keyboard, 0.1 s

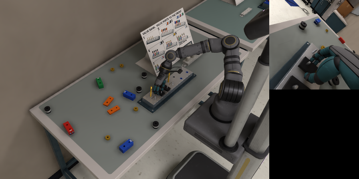R 145 1120 1086, 6 100 -3, -71 2 -71, 31, tips 13 19 104, 21 62 106, 6 63 105. Base. Camera 1173, 0 71 70, 100 0 0

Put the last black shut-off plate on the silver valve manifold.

> z8
